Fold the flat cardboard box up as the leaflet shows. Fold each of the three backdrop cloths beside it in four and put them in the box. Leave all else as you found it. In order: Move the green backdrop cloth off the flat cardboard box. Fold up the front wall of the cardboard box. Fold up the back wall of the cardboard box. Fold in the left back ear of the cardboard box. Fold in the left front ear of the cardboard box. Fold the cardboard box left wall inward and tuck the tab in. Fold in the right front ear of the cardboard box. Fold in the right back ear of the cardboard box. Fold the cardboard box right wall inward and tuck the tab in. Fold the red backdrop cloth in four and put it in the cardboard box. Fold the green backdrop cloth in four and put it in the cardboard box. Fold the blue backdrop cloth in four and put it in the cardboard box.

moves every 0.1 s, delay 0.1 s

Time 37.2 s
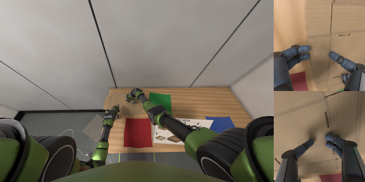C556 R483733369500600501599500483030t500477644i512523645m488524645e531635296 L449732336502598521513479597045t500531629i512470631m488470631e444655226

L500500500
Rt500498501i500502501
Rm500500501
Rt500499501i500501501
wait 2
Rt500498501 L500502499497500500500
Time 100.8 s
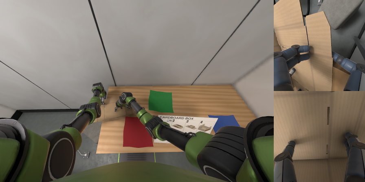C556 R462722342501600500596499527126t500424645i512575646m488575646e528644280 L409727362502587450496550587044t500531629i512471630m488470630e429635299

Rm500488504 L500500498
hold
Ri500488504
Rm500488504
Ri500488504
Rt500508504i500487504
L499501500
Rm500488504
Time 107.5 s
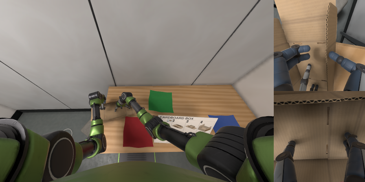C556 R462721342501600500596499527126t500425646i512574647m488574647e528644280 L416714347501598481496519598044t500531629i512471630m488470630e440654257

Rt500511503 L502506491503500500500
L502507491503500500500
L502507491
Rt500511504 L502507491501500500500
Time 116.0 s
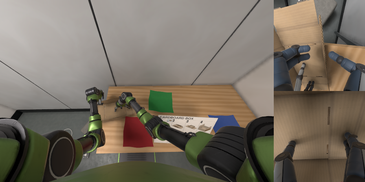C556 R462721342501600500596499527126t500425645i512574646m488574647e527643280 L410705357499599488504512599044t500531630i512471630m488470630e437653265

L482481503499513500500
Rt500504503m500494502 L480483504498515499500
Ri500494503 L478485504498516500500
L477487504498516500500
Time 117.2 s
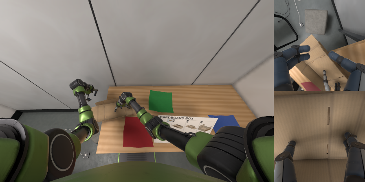C556 R462721342501600500596499527126t500425646i512574647m488574647e528644280 L389693360490598484557519580044t500531630i512471630m488470630e424645280

Rt500504501 L481496501497522502500
Ri500495501m500494501 L484498501497523503500
L486499500496523503500
Rt500504502 L487500500496523504500
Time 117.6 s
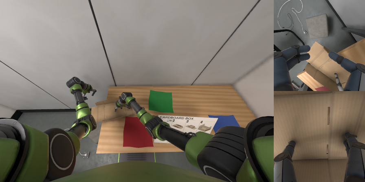C556 R462722342501600500596499527126t500425645i512574646m488574646e528644280 L383692360483597484575524562044t500531630i512471630m488470630e421643283

Rm500494502 L489501500496522505500
L490502499497522505500
Rm500494503 L492503499497522506500
L493504500497522507500
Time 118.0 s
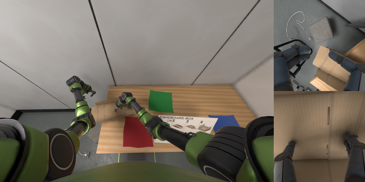C556 R462722342500600500596500527126t500425645i512574646m488574646e528644280 L379693360473595486586530541044t500531630i512471630m488470630e420641286

Ri500494503 L495505500497520507500
Rt500504502 L497505500498517505500
L499504499498512504500
hold
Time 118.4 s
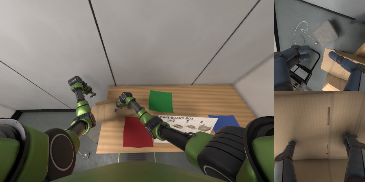C556 R462721342501600500596499527126t500425645i512574647m488574646e528644280 L377694360465593489590537522044t500531630i512471630m488470630e421641286

Rt500504502
hold
L500500500
Rm500495503
hold
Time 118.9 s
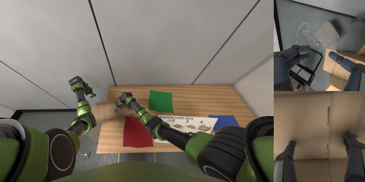C556 R462721342500600500596500527126t500425646i512574647m488574647e528644280 L377695360463592490590538520044t500531630i512471630m488470630e421641286

Lt500506506i500494506m500495506
Lt500520514i500481514m500481514
Lt500534516i500466516m500466516
Lt500534511i500463510m500463510
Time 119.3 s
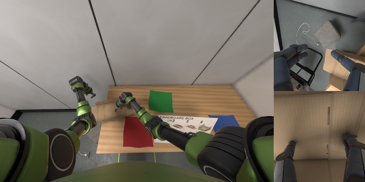C556 R462721342501600500596499527126t500425646i512574647m488574647e528644280 L377695360463592490590538520081t500550643i512452644m488452644e421641286

Ri500495502m500494502 Lt500522504i500475503
Lt500509500m500488499
Rm500495501 Lt500505499i500497500
Lt500504499i500499500
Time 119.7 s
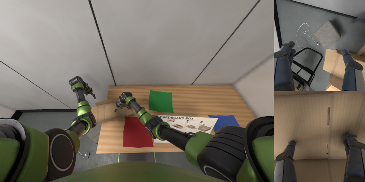C556 R462721342501600500596499527126t500425646i512574647m488574647e528644280 L377695360463592490590538520126t500572647i512427647m488426647e421641286

hold
L501503500
L501505500
L501507500501500500500
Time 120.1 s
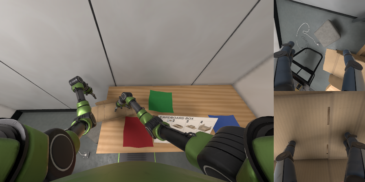C556 R462721342500600500596500527126t500425646i512574647m488574647e528644280 L377695360463592490590538520126t500575646i512426647m488426646e421641286

L500507500
Rt500503501 L500508500
L500508500
Ri500495501 L501508500
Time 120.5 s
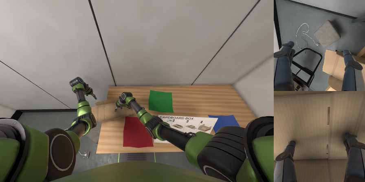C556 R462721342500600500596499527126t500425645i512574647m488574647e528644280 L377698360463593490590538520126t500575646i512426647m488426646e421641286

L501507500
L501507499
Ri500495502 L501507499501500500500
L501508499
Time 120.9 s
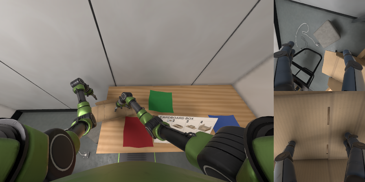C556 R462721342501600500596499527126t500425645i512574646m488574646e528644280 L377700360463593491590538520126t500575646i512426647m488426646e422642285

L501508499
L502508499
L502507499
L502507499
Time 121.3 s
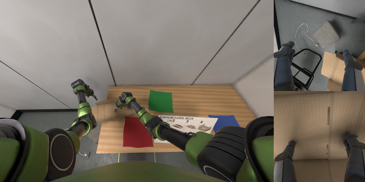C556 R462721342500600500596499527126t500425645i512574646m488574646e528644280 L377703360464593491590538521126t500575646i512426647m488426646e422642285

L502507499
L502507499501500500500
L502507498
Ri500495503 L502507497
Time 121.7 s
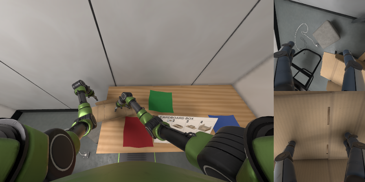C556 R462721342500600500596499527126t500425645i512574646m488574646e528644280 L378705360464593492590537521126t500575646i512426647m488426646e422642284

L502506496
L502504495
Rt500503502 L502503494
L503502493
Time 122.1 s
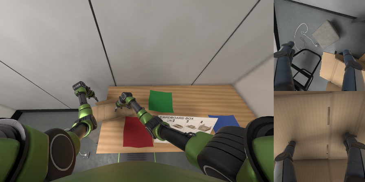C556 R462721342501600500596499527126t500425645i512574647m488574646e528644280 L378707358464593492590537521126t500575646i512426647m488426646e423643283

Ri500495502 L503502493
Rm500495502 L502501492
R503513495499500499500i500495501 L502501492
L502500493
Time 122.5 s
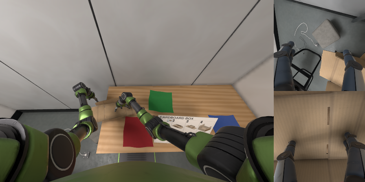C556 R462721342500600500596500527126t500425646i512574647m488574647e528644280 L379707356464593492590537521126t500575646i512426647m488426646e424645280

L502501493
L502501492
Rt500503501 L501500492
L501500492
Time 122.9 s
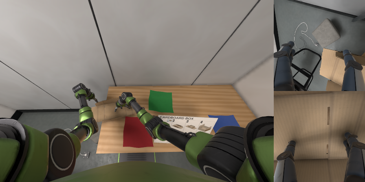C556 R462721342500600500596500527126t500425646i512574646m488574647e528644280 L379708353464593492590537521126t500575646i512426647m488426646e425646278

L501500492
L502500492
Rt500504501 L502500492
L502500492
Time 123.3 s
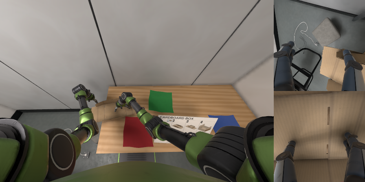C556 R462721342500600500596500527126t500425646i512574646m488574647e528644280 L380708351464593492590537521126t500575646i512426647m488426646e426647276

L502500492
L503500492
Rt500503501 L503500492t500499499
L503500492
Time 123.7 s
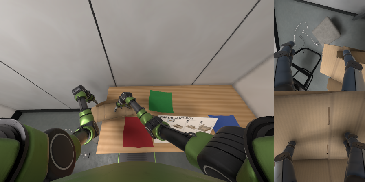C556 R462721342501600500596499527126t500425645i512574646m488574646e528644280 L381708349464593492590537521126t500575646i512426647m488426646e427648274

Rm500495503 L503500493
Ri500495503 L504500493
Rt500503502 L505499493
R504513495 L505499493
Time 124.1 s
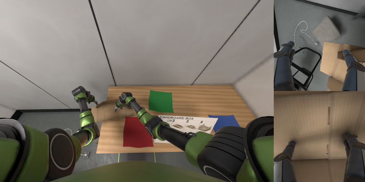C556 R462721342501600500596499527126t500425645i512574647m488574647e528644280 L382708346464593492590537521126t500574645i512426647m488426646e428649271

L505500493t500501501
Rm500495502 L505500494
Ri500495501m500495501 L505500494
L506500494
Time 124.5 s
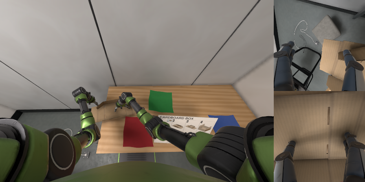C556 R462721342501600500596499527126t500425645i512574647m488574647e528644280 L383708344464593492590537521126t500575646i512426647m488426646e429650270

L506500494
L506500494
L506500494
L507500495
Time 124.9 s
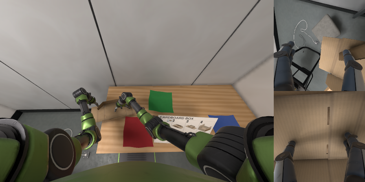C556 R462721342500600500596499527126t500425645i512574646m488574646e528644280 L385708342464593492590537521126t500575646i512426647m488426646e430651267

L507500495
L507500496
L507500496
L508500497t500501499
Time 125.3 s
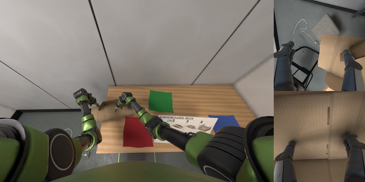C556 R462721342500600500596499527126t500425645i512574646m488574646e528644280 L386708341464593492590537521126t500575646i512426647m488426646e431652266

L508500497
L508500497t500501499
L508500498
Ri500495502 L508500498
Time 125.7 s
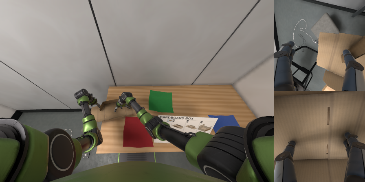C556 R462721342500600500596499527126t500425645i512574646m488574646e528644280 L389708340464593492590537521126t500574646i512426647m488426646e433652264

L508499498
Rt500504502 L508499499
L509500499t500502499
L509500500
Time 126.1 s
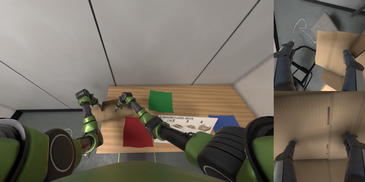C556 R462721342500600500596500527126t500425646i512574646m488574646e528644280 L391708340464593492590537521126t500575645i512426647m488426646e434653263

L509500500
L508500500t500501500
L508500500
L508500500
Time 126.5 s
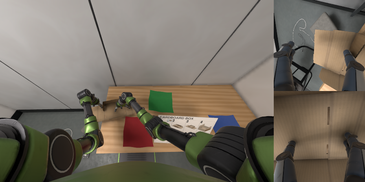C556 R462721342500600500596500527126t500425646i512574646m488574646e528644280 L394708340464593492590537521126t500576645i512426647m488426646e435653262

Rt500504501 L508500501
L508500501
Rm500494502 L508500502
L508499502t500499500
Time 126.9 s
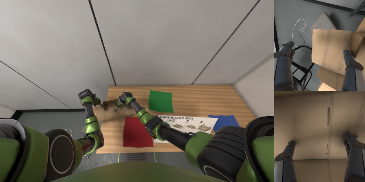C556 R462722342501600500596499527126t500425645i512574646m488574646e528644280 L397708340464593492590537521126t500576645i512426647m488426646e436653262

Ri500495503 L508499502t500499500
Rt500504502 L508500502
Rm500494503 L508500502t500501500
L508500503
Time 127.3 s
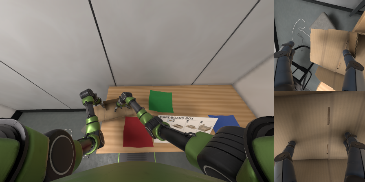C556 R462721342501600501596499527126t500425645i512574647m488574646e528644280 L399708341464593492590537521126t500574646i512426647m488426646e436653262

L508500503
L508500504
Ri500495501 L507500504t500501499
L507500504
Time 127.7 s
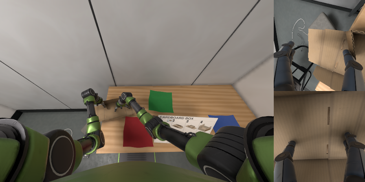C556 R462721342501600501596499527126t500425645i512574647m488574647e528644280 L401708342464593492590537521126t500575646i512426647m488426646e437653262

L507500504
Ri500495501m500495502 L507500505
Rt500504502 L507499505
L506499505
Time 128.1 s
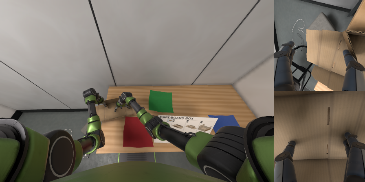C556 R462721342501600500596499527126t500425645i512574646m488574647e528644280 L403708343463593492590537521126t500575645i512426647m488426646e437653263

Rm500495501 L506499505t500502500
L506500505
L506500506
L505500506
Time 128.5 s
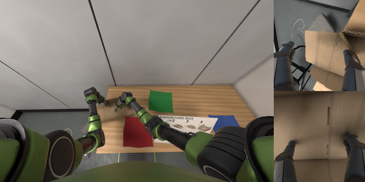C556 R462721342500600500596500527126t500425645i512574646m488574646e528644280 L405708345463593492590537521126t500576646i512426647m488426646e437653264

L505500506
Ri500496502m500495502 Lt500500499
hold
hold
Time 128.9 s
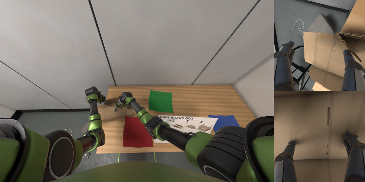C556 R462721342500600500596500527126t500425645i512574646m488574646e528644280 L406708346463593492590537521126t500575645i512426647m488426646e437652265

Ri500495503
hold
Rm500495503 Lt500500501
Ri500495502 L501500501
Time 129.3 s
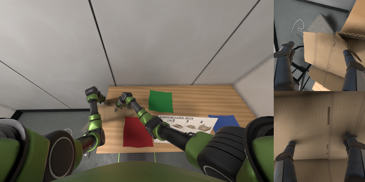C556 R462721342500600501596500527126t500425646i512574647m488574646e528644280 L406708347464593492590537521126t500575645i512426647m488426646e437652265

L502500502
L502500503
L502500503
L502500504t500500499
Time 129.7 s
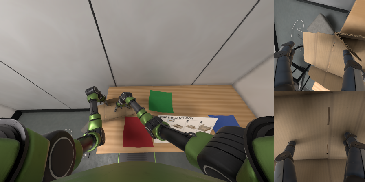C556 R462721342501600500596499527126t500425646i512574647m488574647e528644280 L407708347464593492590537521126t500575646i512426647m488426646e437652266

L503500504
Ri500495501m500495501 L503500504
L503500504t500501499
L503500504
